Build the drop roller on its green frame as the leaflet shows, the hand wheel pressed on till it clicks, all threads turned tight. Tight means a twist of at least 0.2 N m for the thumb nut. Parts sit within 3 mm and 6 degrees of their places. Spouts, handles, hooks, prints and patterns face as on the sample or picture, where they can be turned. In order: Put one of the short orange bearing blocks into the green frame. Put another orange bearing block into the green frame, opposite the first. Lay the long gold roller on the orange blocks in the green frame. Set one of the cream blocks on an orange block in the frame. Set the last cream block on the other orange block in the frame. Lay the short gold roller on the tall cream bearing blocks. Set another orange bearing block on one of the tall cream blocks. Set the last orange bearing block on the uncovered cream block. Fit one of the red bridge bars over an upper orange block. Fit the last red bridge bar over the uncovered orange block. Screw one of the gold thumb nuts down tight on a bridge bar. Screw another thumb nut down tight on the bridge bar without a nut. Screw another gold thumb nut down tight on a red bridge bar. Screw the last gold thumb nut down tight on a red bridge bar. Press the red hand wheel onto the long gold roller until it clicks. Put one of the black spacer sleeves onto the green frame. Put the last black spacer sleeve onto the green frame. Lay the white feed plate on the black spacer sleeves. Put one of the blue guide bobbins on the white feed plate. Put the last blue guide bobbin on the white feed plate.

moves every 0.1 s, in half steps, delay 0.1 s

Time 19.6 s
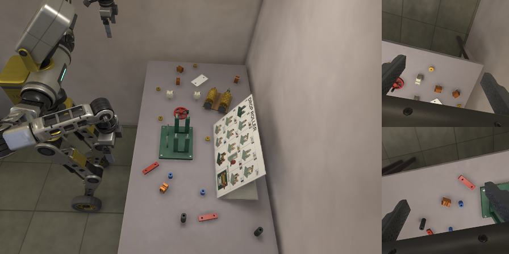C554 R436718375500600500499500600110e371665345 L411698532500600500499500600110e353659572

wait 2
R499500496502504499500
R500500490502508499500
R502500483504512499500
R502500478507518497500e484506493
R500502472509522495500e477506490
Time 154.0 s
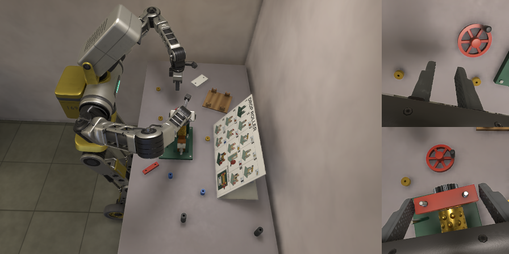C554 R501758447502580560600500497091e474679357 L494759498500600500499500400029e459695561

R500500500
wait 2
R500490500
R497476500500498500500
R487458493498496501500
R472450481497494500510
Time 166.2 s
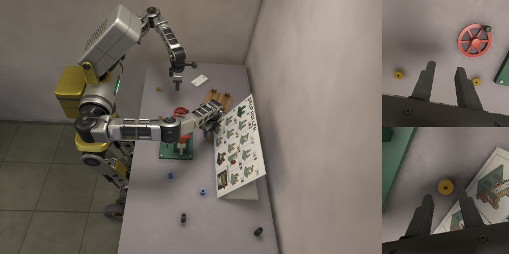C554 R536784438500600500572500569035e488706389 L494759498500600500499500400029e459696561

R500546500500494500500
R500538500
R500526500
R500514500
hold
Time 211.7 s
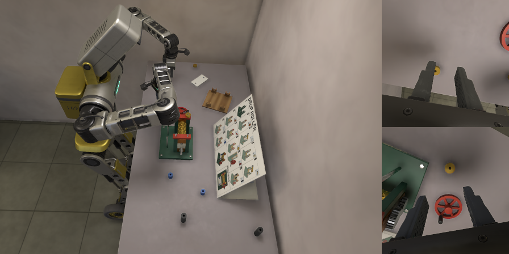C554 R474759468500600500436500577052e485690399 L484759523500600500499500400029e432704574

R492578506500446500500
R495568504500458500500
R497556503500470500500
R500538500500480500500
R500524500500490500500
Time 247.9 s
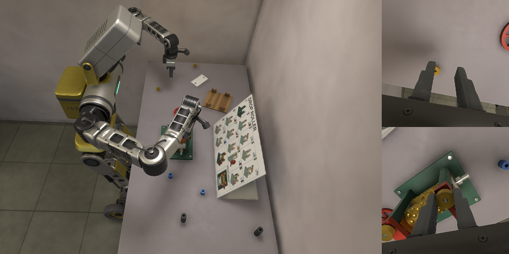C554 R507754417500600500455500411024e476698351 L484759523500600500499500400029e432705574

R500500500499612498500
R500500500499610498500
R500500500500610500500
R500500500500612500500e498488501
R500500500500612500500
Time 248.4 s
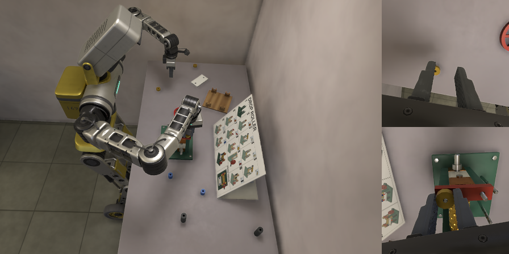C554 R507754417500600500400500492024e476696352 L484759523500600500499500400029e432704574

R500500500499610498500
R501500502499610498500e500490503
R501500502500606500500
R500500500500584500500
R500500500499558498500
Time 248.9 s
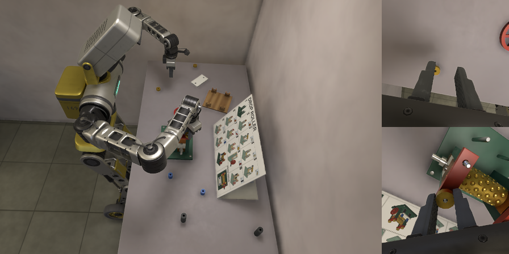C554 R507754417500600500441500581024e476693352 L484759523500600500499500400029e432704574

R500500500499544498500
R501500502500542500500e498490501
R501500502500542500500
R500500500499542498500
R500500500499542498500
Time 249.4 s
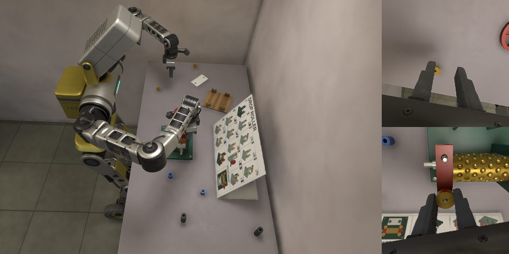C554 R507754417500600500483500599024e476692352 L484759523500600500499500400029e432704574

R500500500500542500500
R500500500500542500500
R500500500500542500500
R500498500500542500500
R500498500500542500500e498486504
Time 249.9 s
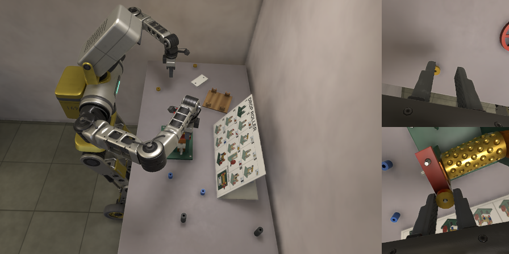C554 R507754417500600500522500597024e476691352 L484759523500600500499500400029e432704574

R500498500500542500500
R500498500500542500500
R500498500500542500500
R500498500500542500500
R500498500500542500500
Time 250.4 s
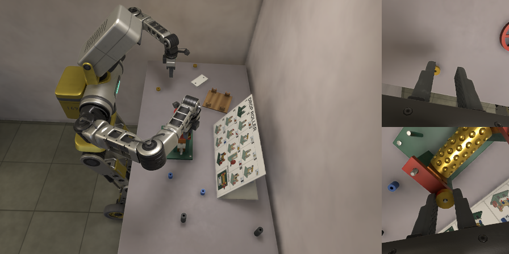C554 R507754417500600500558500582024e475689353 L484759523500600500499500400029e432704574

R500498500500540500500
R500498500500532500500
R500500500500496500500
hold
hold
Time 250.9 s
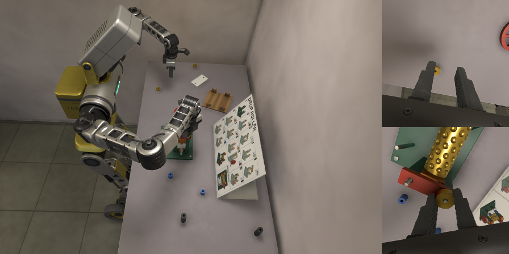C554 R507754417500600500575500566024e475689353 L484759523500600500499500400029e432704574

hold
hold
R500500500500510500500
R500500500500522500500
R500500500500520500500
hold
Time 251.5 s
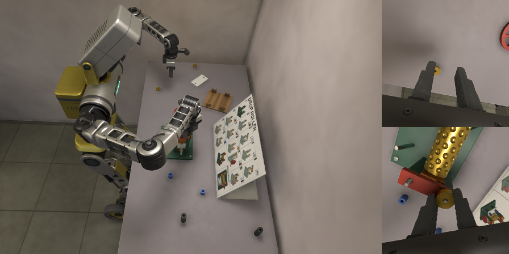C554 R507754417500600500579500562024e475689353 L484759523500600500499500400029e432704574

hold
R500500500500504500512
hold
R500500500500504500500
hold
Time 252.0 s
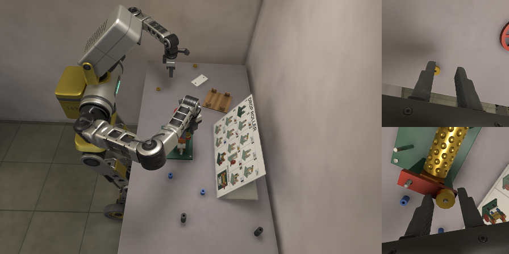C554 R507754417500600500580500560036e475689353 L484759523500600500499500400029e432704574

hold
hold
R500488500 L505492506500500500507
R497474497 L511484517500498500515
R490460478 L523484541500494500500
R475458453 L536492564500492500508
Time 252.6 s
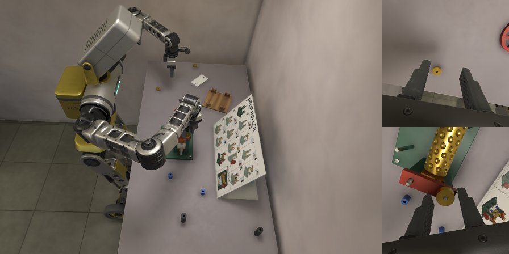C554 R507751416500600500580500560036e475688352 L486757525500600500499500400044e432704574

R462472428e447490434 L549504581500490500500
R452492408e432502421 L554512590500486500500
R448506400e422518416 L557516593500484500500
R449512398e416528421 L556518596502484499500
R449516398e408532427 L558524595502484499500
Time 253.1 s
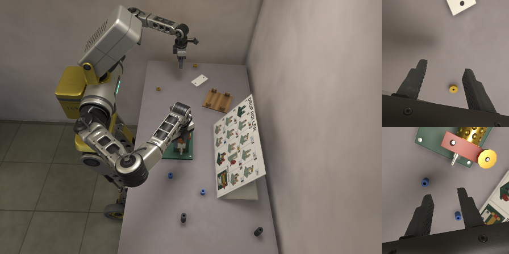C554 R497746397500600500580499560036e459688335 L498758546500600499511500401052e431705574

R448520400 L557528593502482499500
R452526405 L555532591502482499500
R455530413 L554538590502484499500
R465534431 L551548582502486499500
R474536452 L544556570502486499500
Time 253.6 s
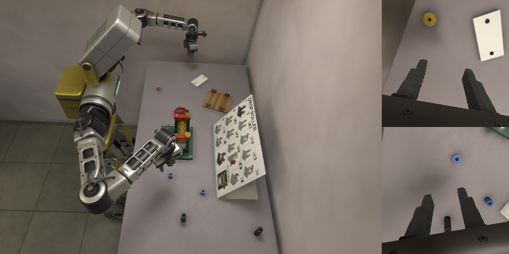C554 R484752371501600501580499560036e433699318 L513766571500600499526499403052e441704571

R486530473 L533558551502490499500
R494522487 L521554532502494499500
R499512496 L510542515
L504526505502498499500
L503512500
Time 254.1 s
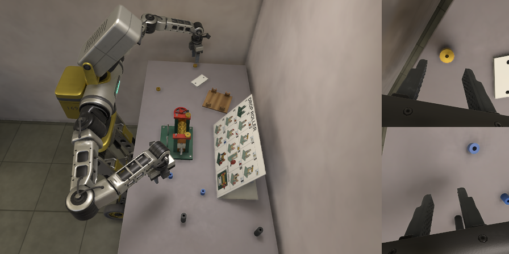C554 R480759364500600500580500560036e425704316 L521780583500600500534500406052e452708566

hold
hold
hold
L502512499
L503528497500498500500
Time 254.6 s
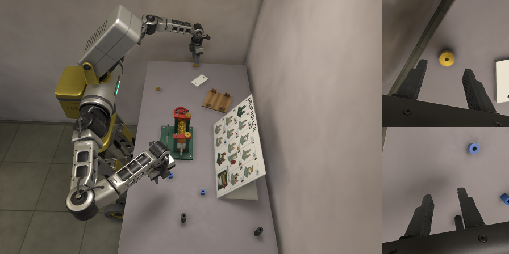C554 R480759364500600500580500560036e425704316 L521781583501600500534500406052e452709566

L504542499
L503546500e515512490
L500538500
L500524500
L500512500
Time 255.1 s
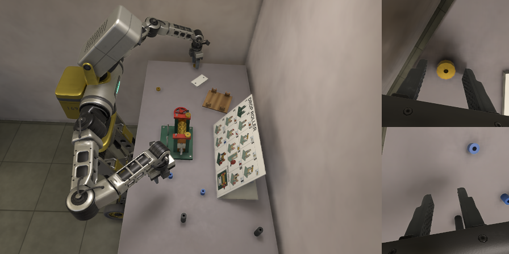C554 R480759364500600500580500560036e425704316 L521792583500600500535500406052e455712564

hold
hold
L500500500500500500460
L500500500500500500460
L500500500500500500460
L500500500501500502490
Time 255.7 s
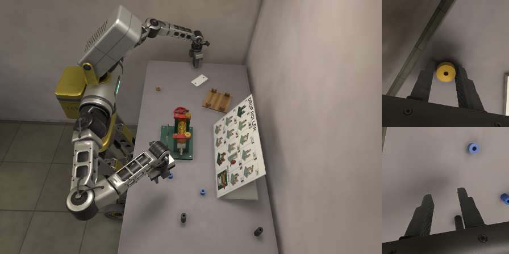C554 R480759364500600500580500560036e425704316 L522793583500600500535500406024e456713564

L500500500500500500490
L500500500500500500490
hold
hold
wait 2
L500488500
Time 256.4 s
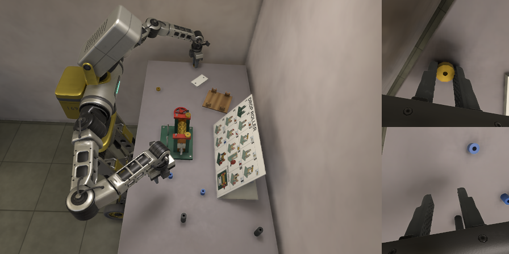C554 R480759364500600500580500560036e425704316 L521793583500600500535500406024e456713564

L500472497
L498446488500498500500
L496428475500494500500
L492420452500492500500
L488424428498492501500
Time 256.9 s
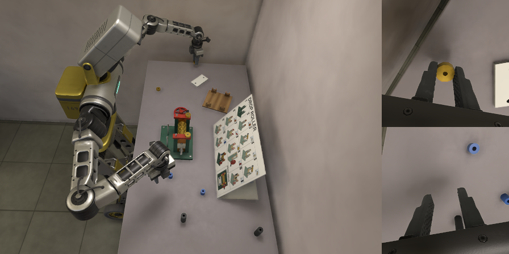C554 R480759364500600500580500560036e425704316 L521782580500600501537500407024e452708566

L485436412498492501500
L485446404498490501500
L485456399500488500500
L485462394498488501500e503482497
L483466393498488501500
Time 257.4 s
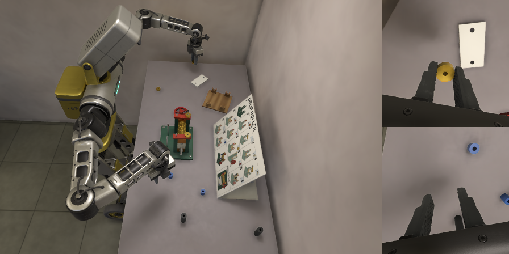C554 R480759364500600500580500560036e425704316 L517765557501600501545501411024e446703569

L483468393498486501500
L483472393500486500500
L485476392498486501500
L484478390498486501500
L484478390498484501500e541474472
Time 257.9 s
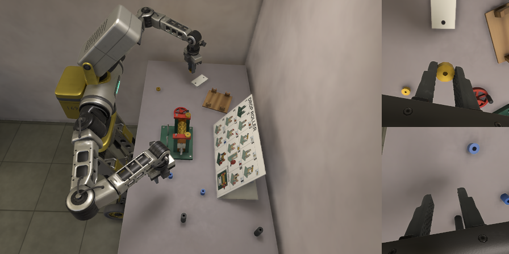C554 R480759364500600500580500560036e425704316 L513757528500600501555501417024e451699566

L482480391500484500500
L482482391500484500500
L484484390500484500500
L484484390498486501500
L484484390498486501500
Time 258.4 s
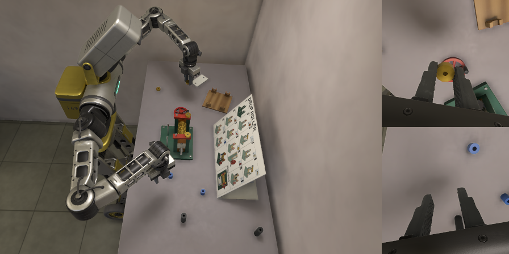C554 R480759364500600500580500560036e425704316 L508752499500600501567501425024e464693556

L484484390499484498500e551472433
L485486392499484498500e548470426
L484484390500486500500
L484486390498486501500
L484486390499488498500
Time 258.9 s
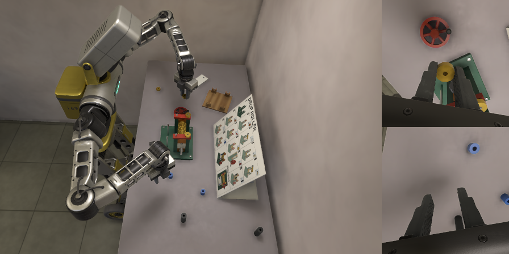C554 R480759364500600500580500560036e425704316 L503748469500600501576501435024e478686536

L482488391499488498500
L484488390500488500500
L484490390498488501500
L485492392497490500500
L485496399499492498500
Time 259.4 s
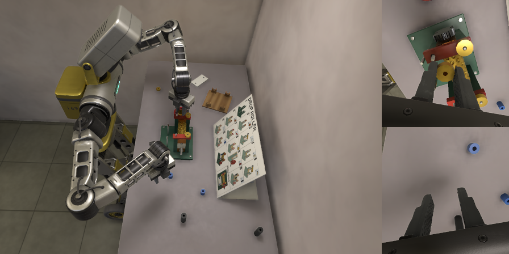C554 R480759364500600500580500560036e425704316 L498745439500600501583501444024e486683510

L486500409500494500500
L488508428500496500500
L493514449499496498500
L497518474
L499518493
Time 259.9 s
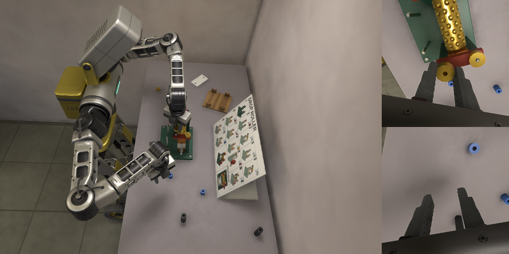C554 R480759364500600500580500560036e425704316 L494746418500600501586500449024e486684489

hold
L501504502
hold
L500500500
hold
L499500498500502500500
L497502497
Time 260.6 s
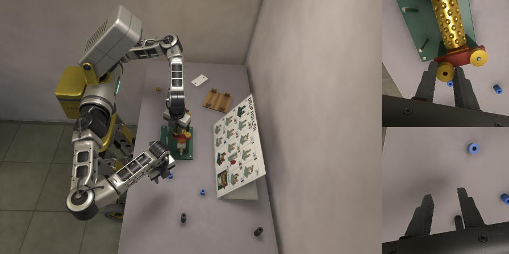C554 R480759364500600500580500560036e425704316 L494749417501600500586500449024e486685488

L499504498
L498506501
L498506501
L500508500
L500508500
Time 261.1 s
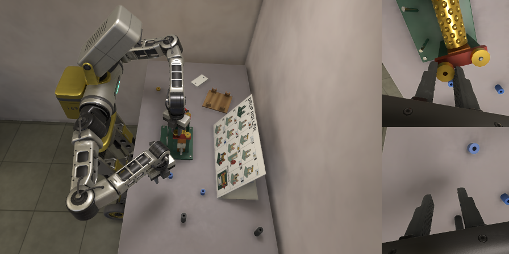C554 R480759364500600500580500560036e425704316 L494750416501600500586500449024e486685488

L500508500
L500508500
L500510500
L500510500
L500508500
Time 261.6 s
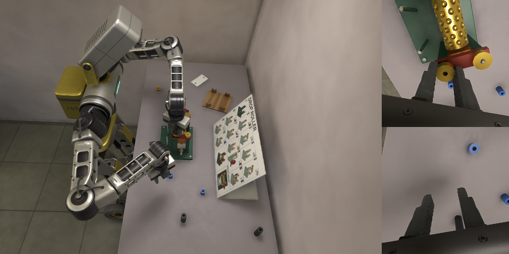C554 R480759364500600500580500560036e425704316 L494752416500600500586500449024e486687488

hold
hold
L502504499500524500500
L502504499500550500500
L502504499500576500500
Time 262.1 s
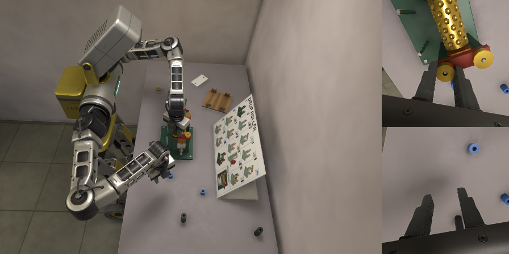C554 R480759364500600500580500560036e425704316 L494753416500600500579500439024e487687488

L502504499500598500500
L502504499501608502500
L500504500501610502500
L500504500500610500500
L500504500500612500500
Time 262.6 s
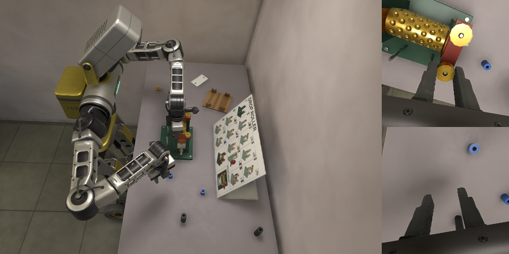C554 R480759364500600500580500560036e425704316 L494753416500600500501500400024e488691488

L500504500501612502500
L500506500501610502500
L501506502500610500500
L501506502500612500500
L501506502501612502500
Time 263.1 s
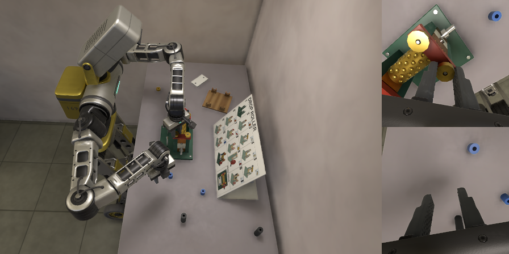C554 R480759364500600500580500560036e425704316 L494753416500600500416500446024e488695488

L501506502501610502500
L501506502500610500500
L503506503501610502500
L503506503503610500500
L503506503502610499500
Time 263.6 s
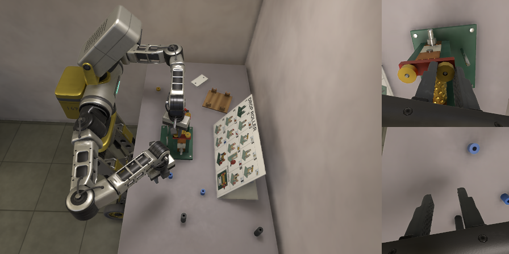C554 R480759364500600500580500560036e425704316 L493753416500600500410500543024e489698488

L504506502500612500500
L504506502501612502500
L504506502502610499500
L504506502500610500500
L504506502500610500500
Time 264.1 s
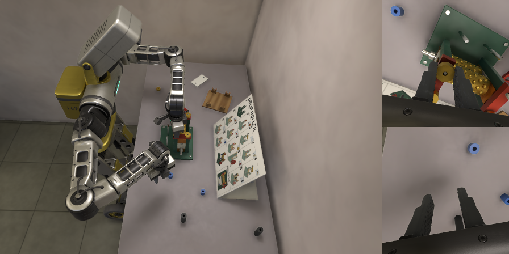C554 R480759364500600500580500560036e425704316 L493753416500600500489500599024e489700488

L506506501502610499500
L504506499502610499500
L504506499500610500500
L504506499500610500500
L504506499500604500500
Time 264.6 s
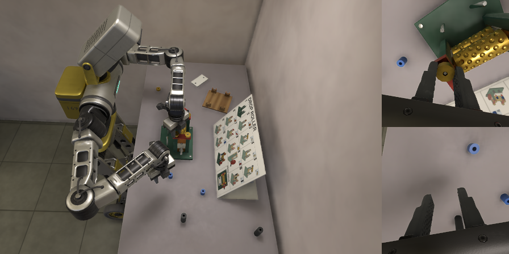C554 R480759364500600500580500560036e425704316 L493753416500600500578500562024e489701488

L504506499500566500500
L503506497500526500500
hold
hold
L502500499
hold
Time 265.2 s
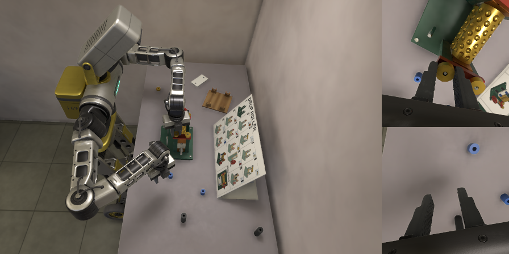C554 R480759364500600500580500560036e425704316 L493753416500600500596500527024e489702488

hold
hold
L500500500
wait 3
L500500500500500500512
hold
hold
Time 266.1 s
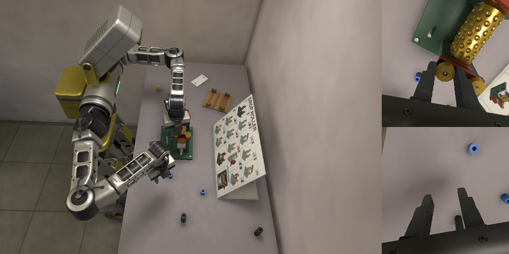C554 R480759364500600500580500560036e425704316 L493753416500600500596500527036e489702489

hold
hold
L502502499500486500500
L502504499500464500500
L502504499500438500500
L502500499500412500500
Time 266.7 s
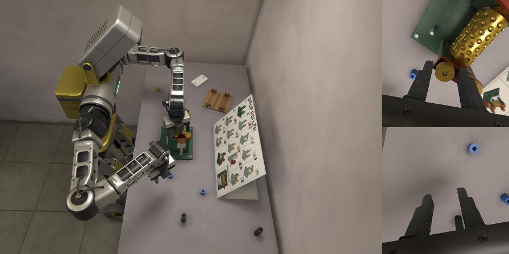C554 R480759364500600500580500560036e425704316 L494753416500600500590500544036e489702489

L500500500500398500500
L500500500500394500500
L501500502500392500500
L501500502500392500500
L500500500500394500500
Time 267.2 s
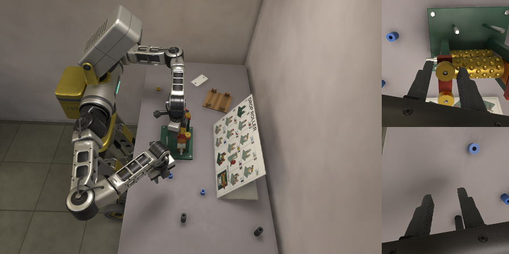C554 R480759364500600500580500560036e425704316 L494753416500600500517500599036e489701488

L500500500500394500500
L500500500500392500500
L500500500502392499500
L500500500502392499500
L500500500499394498500
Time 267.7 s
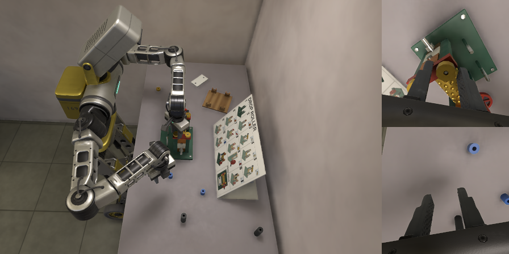C554 R480759364500600500580500560036e425704316 L494753416500600501427499568036e489699488

L500500500499394498500
L500500500500392500500
L499500498500392500500
L500500500499394498500
L500500500499394498500
